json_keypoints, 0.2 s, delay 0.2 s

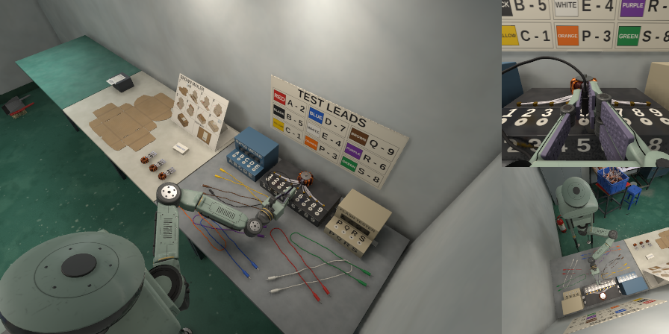R 858 -14 105, 100 -1 -1, -1 -100 0, 10. Base. Camera 262 -396 1122, 44 46 -77, 69 -73 -4
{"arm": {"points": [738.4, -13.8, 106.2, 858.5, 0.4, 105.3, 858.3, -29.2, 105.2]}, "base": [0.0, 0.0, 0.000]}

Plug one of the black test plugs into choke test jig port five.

{"arm": {"points": [738.4, -13.9, 106.3, 858.4, -4.3, 105.2, 858.3, -24.5, 105.3]}}
